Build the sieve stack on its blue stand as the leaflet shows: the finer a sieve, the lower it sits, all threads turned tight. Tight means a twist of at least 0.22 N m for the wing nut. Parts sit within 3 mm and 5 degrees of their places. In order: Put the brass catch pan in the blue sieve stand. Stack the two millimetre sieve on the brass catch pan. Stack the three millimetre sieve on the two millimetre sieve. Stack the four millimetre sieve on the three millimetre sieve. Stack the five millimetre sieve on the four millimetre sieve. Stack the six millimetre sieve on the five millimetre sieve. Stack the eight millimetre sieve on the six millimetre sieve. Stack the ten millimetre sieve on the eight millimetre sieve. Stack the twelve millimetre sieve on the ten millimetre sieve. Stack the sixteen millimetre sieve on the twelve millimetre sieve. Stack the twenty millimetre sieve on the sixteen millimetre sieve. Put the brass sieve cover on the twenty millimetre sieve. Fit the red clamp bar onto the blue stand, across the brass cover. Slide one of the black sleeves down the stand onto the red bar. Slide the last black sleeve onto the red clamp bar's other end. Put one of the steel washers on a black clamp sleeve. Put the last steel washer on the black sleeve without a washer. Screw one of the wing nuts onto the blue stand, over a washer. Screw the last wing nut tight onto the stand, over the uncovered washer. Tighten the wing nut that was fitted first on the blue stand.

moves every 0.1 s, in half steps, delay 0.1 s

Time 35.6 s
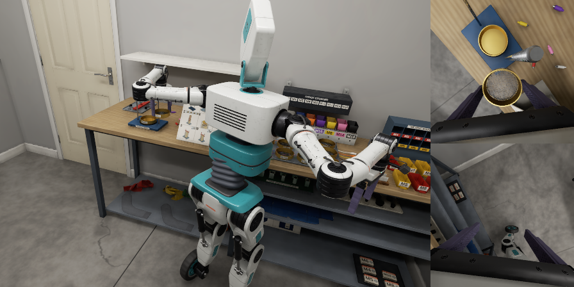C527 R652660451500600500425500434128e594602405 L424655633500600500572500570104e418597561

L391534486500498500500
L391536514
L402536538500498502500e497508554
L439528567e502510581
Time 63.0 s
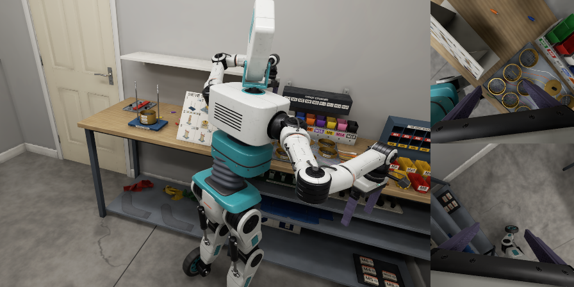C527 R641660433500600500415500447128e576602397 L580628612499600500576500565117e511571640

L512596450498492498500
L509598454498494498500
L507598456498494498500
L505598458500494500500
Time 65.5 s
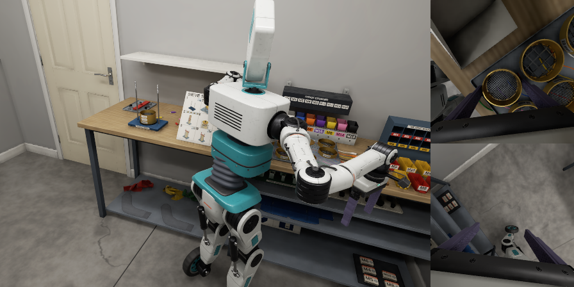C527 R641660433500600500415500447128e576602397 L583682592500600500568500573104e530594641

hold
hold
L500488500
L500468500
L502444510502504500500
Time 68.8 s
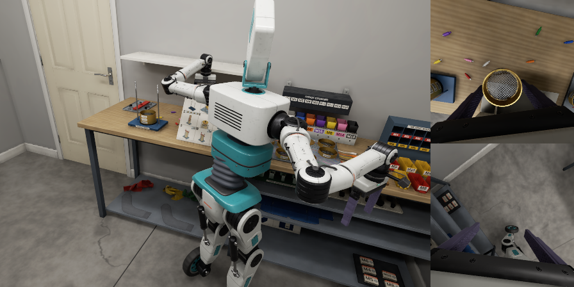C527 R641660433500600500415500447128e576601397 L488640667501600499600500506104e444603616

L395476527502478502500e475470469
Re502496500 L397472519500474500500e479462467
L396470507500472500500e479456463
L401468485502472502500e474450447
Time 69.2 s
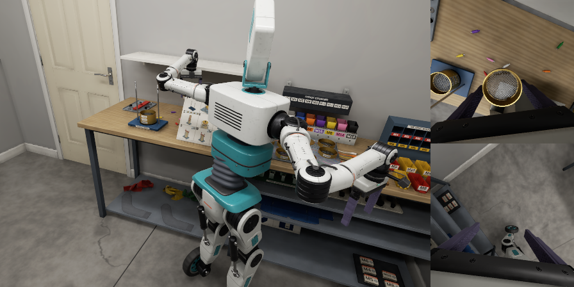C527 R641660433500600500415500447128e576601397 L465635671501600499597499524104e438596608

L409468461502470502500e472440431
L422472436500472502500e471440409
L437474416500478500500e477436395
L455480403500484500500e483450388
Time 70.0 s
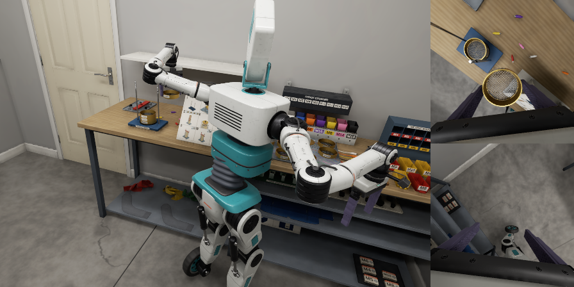C527 R641660433500600500415500447128e576601397 L439625639500600501585500552104e429578567

L497498478e496516488
Le498506502
hold
hold
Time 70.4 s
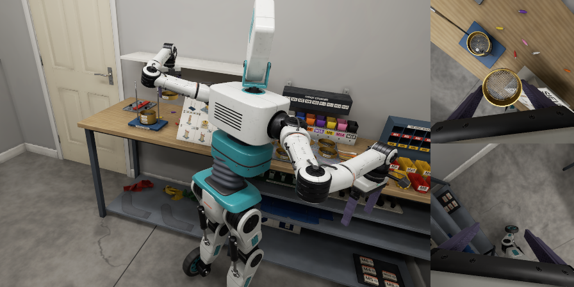C527 R641660433500600500415500447128e576601397 L439625636500600500585500553104e429580565

B500500505
B500500519
L498500500 B500500536
R502500502 B500500547
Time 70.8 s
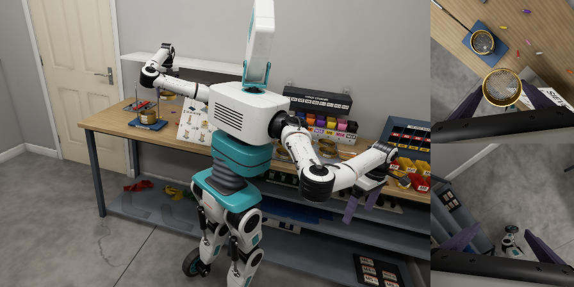C527 R645660439500600500418500442128e582601400 L432625631500600500582500558104e426580560

B500500547
B500500536
B500500517
R498500498 L502498500
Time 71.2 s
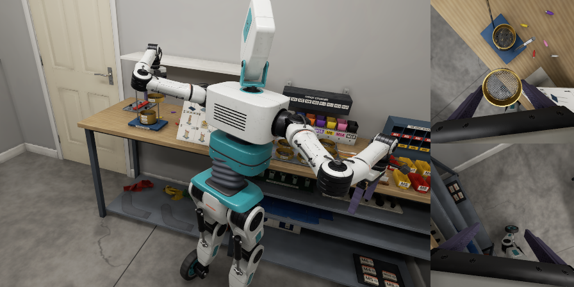C527 R653660452500600500425500434128e593601405 L420625620500600500575500566104e422580549

hold
hold
L500500500
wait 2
L485516504500502500500
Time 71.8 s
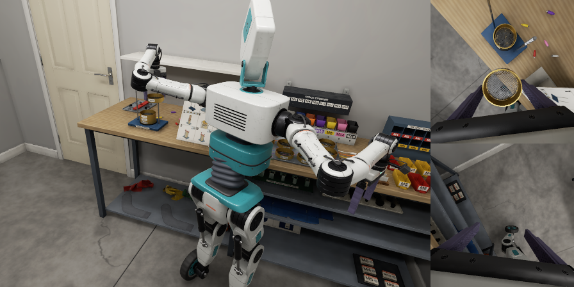C527 R652660451500600500425500434128e593601405 L421625620500600500575500566104e422580548

L469534508500506500500
L450552516500508500500
L435566522500508500500
L428574527
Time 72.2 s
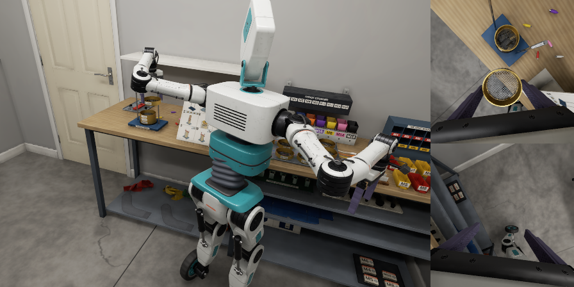C527 R652660451500600500425500434128e594601405 L412634622501600500578500562104e420584551

L425576533502502502500
L432574544
L442568557502502502500
L468550577e498522576
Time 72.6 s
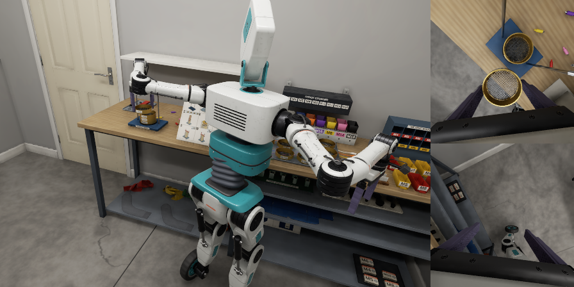C527 R652660451500600500425500434128e594601405 L399648629501600500579499561104e419588557

L493528588e503516587
L513512590e509508586
L522504583e512506578
L520502567
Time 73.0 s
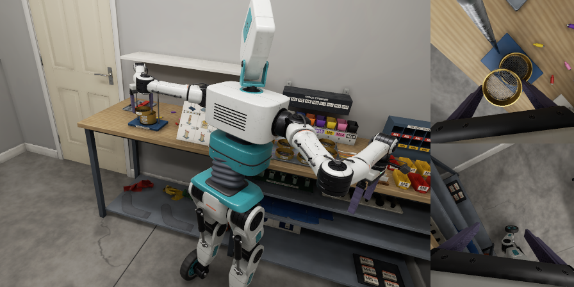C527 R652660451500600500425500434128e594600405 L396656646501600500580500561104e420592576

L514506550
L508514531
L506522517
L503524506
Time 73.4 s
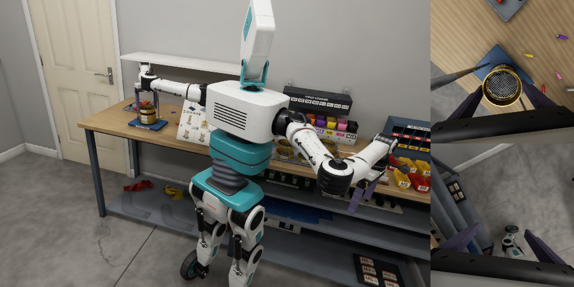C527 R652660451500600500425500434128e593600405 L399658658500600500580500561104e422593587

L500520502
L500512500
hold
L500502500500500500500
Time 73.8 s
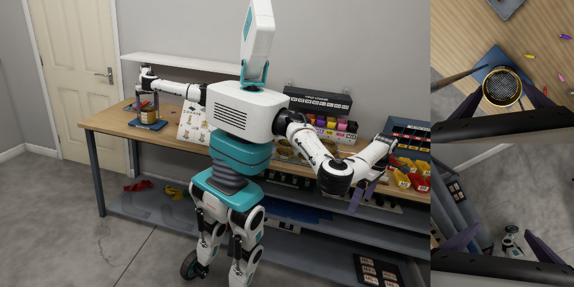C527 R652660451500600500425500434128e593600405 L399662659500600500580500561104e423593587

hold
L500502500500500500513
hold
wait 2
L500498500
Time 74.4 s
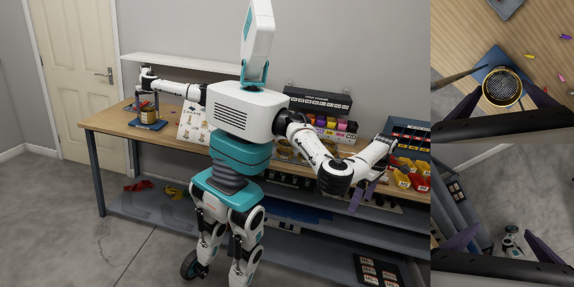C527 R652660451500600500425500434128e593600405 L399662659500600500580500561117e422593587

L500480498
L499462494
L490466466
L482478437
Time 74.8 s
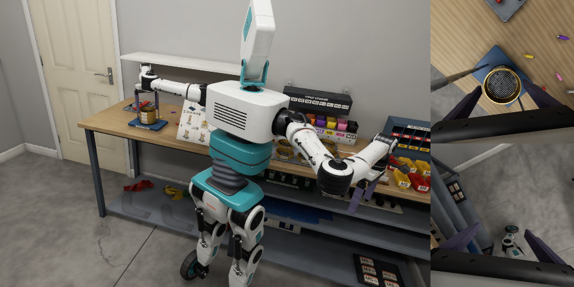C527 R652660451500600500425500434128e593600405 L399658658500600500580500561117e422592586

L477488414e482496417
L484490407e485502413
L509478414
L539464428
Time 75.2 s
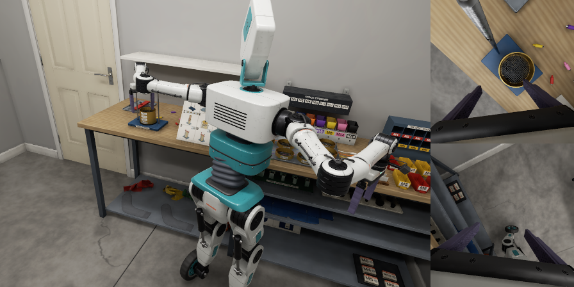C527 R652660451500600500425500434128e593600405 L395654642500600501580500561117e419591570

L568454456
L586450487
L595456514498502498500e501490508
L599466533498504498500
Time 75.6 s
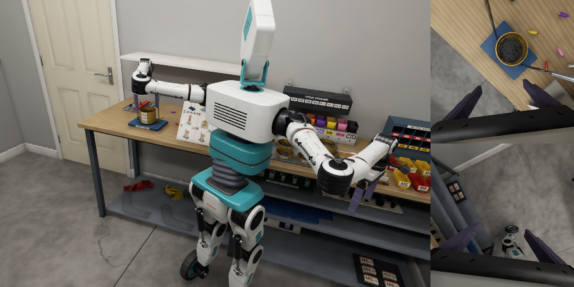C527 R652660451500600500425500434128e593599405 L408645632499600501580500561117e419587557

L597478547498508498500
L592486554498514498500
L589494562500520500500
L586498568500522500500e510506582
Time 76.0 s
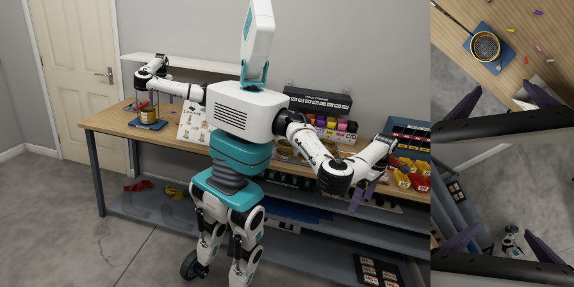C527 R652660451500600500425500434128e593600405 L431639642499600500584500554117e420585571

L584502571500520498500e515510587
L582504571500518498500e521512587
L587504564500518500500e527512586
L592502556502518500500e532516583
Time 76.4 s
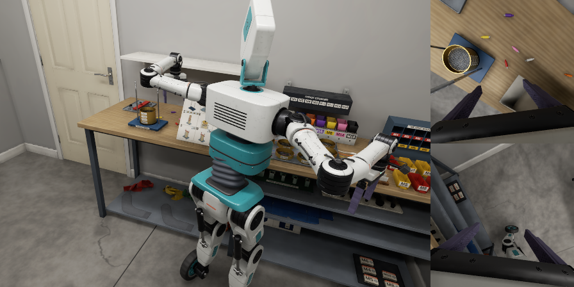C527 R652660451500600500425500434128e593600405 L449640657500600500591501540117e424587591

L597500543502520498500
L601496529500518498500
L605494516500510500500
L608492506
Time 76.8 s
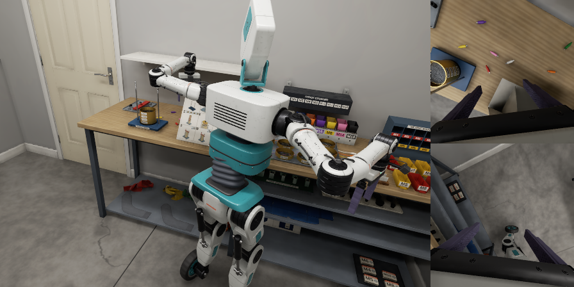C527 R652660451500600500425500434128e593600405 L471639666500600500596500528117e433591607

L606492493502498500500
L605490483500496498500
L604488475500494498500
L603486469
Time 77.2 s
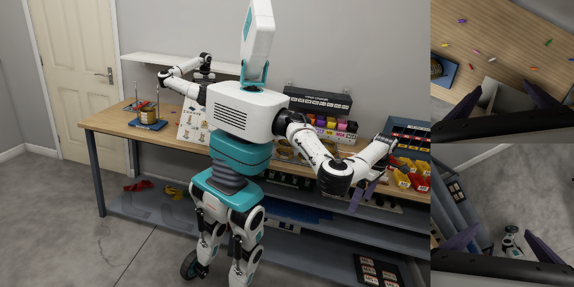C527 R652660451500600500425500434128e593600405 L492638664500600500596500529117e440594616

L601484465500496500500
L600486462e562512548
L600486462498496498500e565504545
L600486462498494498500e571494543
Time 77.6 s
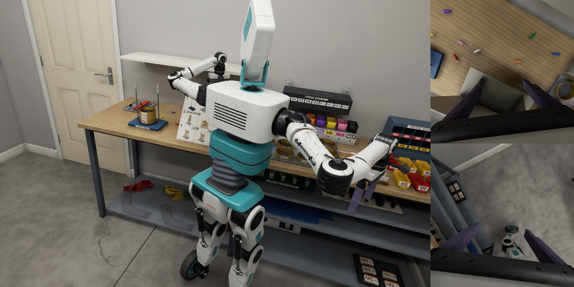C527 R652660451500600500425500434128e593599405 L517634656499600501595500533117e456598629

L601486467500494500500e577488542
Re500500500 L603486471500494500500e582482535
Re502500500 L606488477498488498500e581470529
L605490481500482498500e578456520
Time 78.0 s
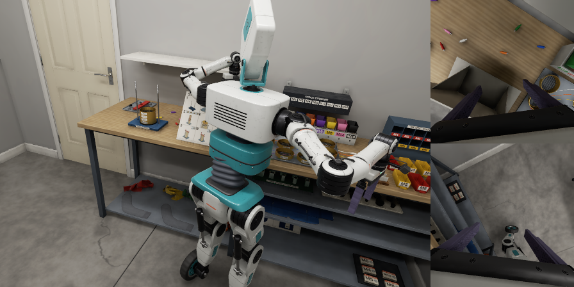C527 R652660451500600500425500434128e593600405 L536631649499600500593501537117e470596635

L604490489500474498500e583450515
L599490499500470498500e578448506
L580494506500472498500e563456500
L555496509500476498500e547472498
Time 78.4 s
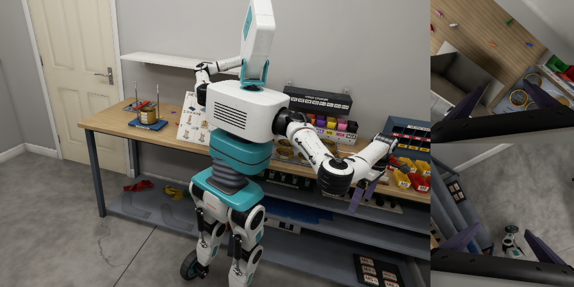C527 R652660451500600500425500434128e593599405 L559629647499600500585501553117e488585639

L529498508e524490499
hold
hold
hold
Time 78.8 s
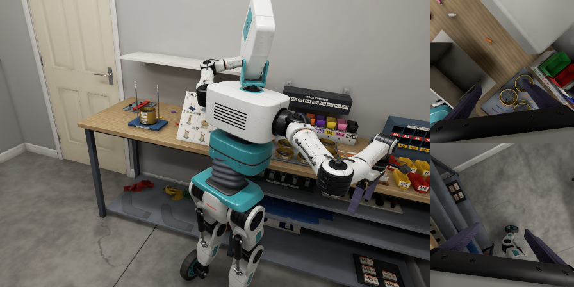C527 R652660451500600500425500434128e593600405 L566629648499600500579501562117e495582639

hold
B500500495
B500500486
B500500476
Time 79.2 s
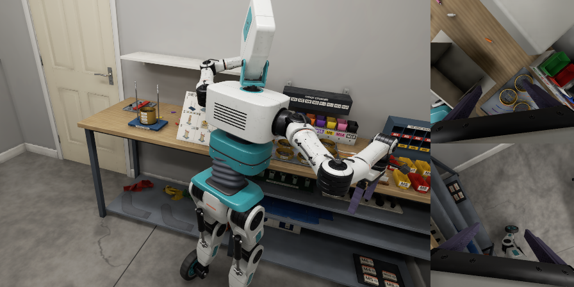C527 R652660451500600500424500435128e593600405 L567629648500600500579500561117e495582639

R500500498 L502500498 B500500467
B500500458
R498500498 B500500450
L502500500 B500500443
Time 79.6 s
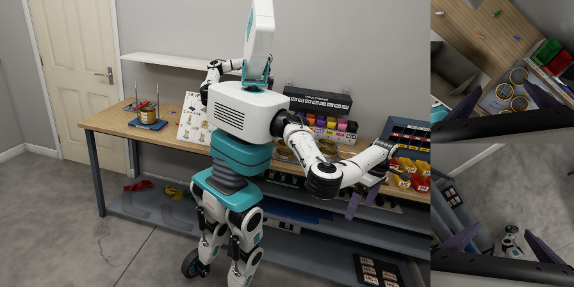C527 R645660440500600500418500442128e582600400 L580629644500600500585500553117e507582642

B500500436
B500500430
B500500426
L500500498 B500500423
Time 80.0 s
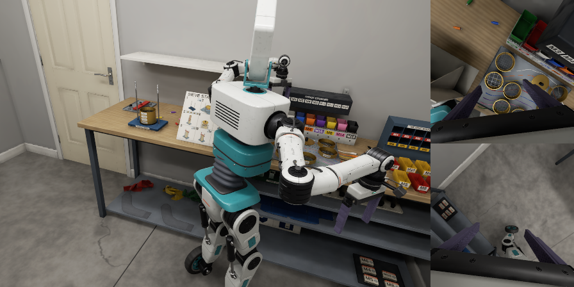C527 R629660419500600500409500459128e559600393 L604629633500600500593500536117e533582644

B500500421
R499500498 B500500420
B500500420
B500500421
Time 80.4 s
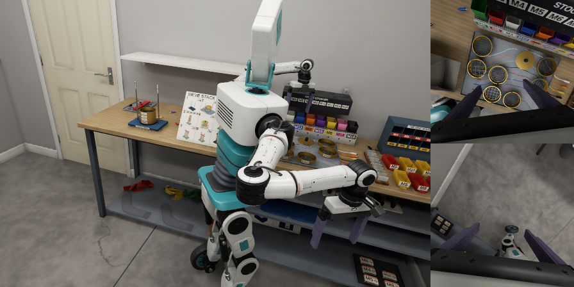C527 R604660399500600500402500482128e530600390 L630629612500600500599500513117e564582640

B500500424
B500500428
B500500433
B500500439
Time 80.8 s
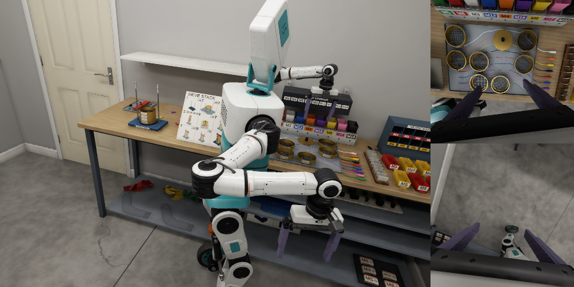C527 R572660385500600500400500507128e495600396 L653629584500600500599500487117e598582627

R501500502 B500500446
B500500453
L501500501 B500500461
B500500471
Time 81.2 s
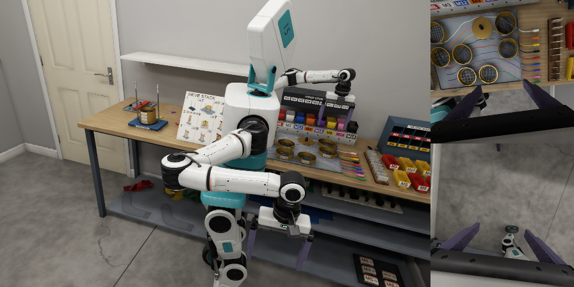C527 R554660380500600500402500522128e482600401 L662629566500600500596500473117e612582618

L500500503 B500500481
R502500501 B500500490
R503500500 L499500502
hold
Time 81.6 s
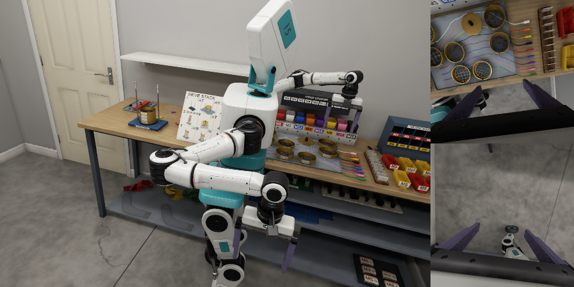C527 R545660379500600500404500528128e474600404 L665629558500600500594500467117e618582613

hold
hold
L506510518500492500500
L513520537500484500500
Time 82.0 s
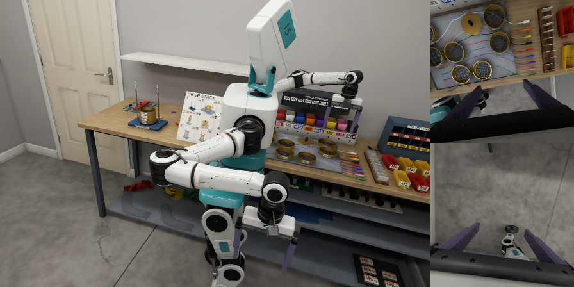C527 R545660379500600500404500528128e475600404 L665629558500600500594500467117e618582613

L521532556500476500500
L525538570500470500500
L527544580500466500500
L528546581500466500500
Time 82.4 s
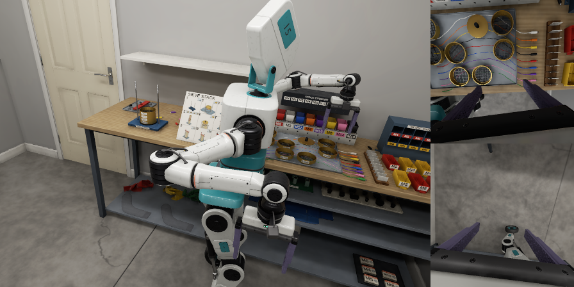C527 R545660379500600500404500528128e475600404 L669635569500600500599500483117e615585618

L528548581500466500500
L528548578501464498500
L525550579501464498500
L527552577501464498500
